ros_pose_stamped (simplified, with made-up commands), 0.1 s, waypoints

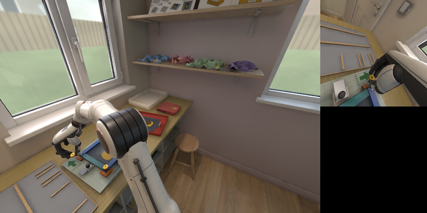R 688 134 885, 0 0 -100, 50 87 0, 17, tips 21 47 176, 33 86 177, 9 85 178, -14 58 83, -30 59 75. Base. Camera 8 95 1452, 64 -59 -49, -68 -73 0
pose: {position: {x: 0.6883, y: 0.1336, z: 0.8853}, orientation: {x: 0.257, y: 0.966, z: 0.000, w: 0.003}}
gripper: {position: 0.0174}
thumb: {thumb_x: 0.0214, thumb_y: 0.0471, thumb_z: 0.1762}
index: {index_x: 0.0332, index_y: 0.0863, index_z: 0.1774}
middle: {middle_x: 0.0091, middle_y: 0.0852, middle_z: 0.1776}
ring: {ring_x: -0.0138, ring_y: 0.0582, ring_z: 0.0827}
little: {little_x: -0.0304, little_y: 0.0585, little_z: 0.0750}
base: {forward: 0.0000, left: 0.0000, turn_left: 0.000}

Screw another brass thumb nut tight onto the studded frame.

pose: {position: {x: 0.6995, y: 0.1108, z: 0.8848}, orientation: {x: 0.169, y: 0.986, z: 0.001, w: 0.001}}
gripper: {position: 0.0032}
thumb: {thumb_x: 0.0216, thumb_y: 0.0557, thumb_z: 0.1741}
index: {index_x: 0.0324, index_y: 0.0830, index_z: 0.1765}
middle: {middle_x: 0.0091, middle_y: 0.0783, middle_z: 0.1756}
ring: {ring_x: -0.0142, ring_y: 0.0605, ring_z: 0.0795}
little: {little_x: -0.0304, little_y: 0.0595, little_z: 0.0720}
base: {forward: 0.0003, left: -0.0005, turn_left: 0.000}
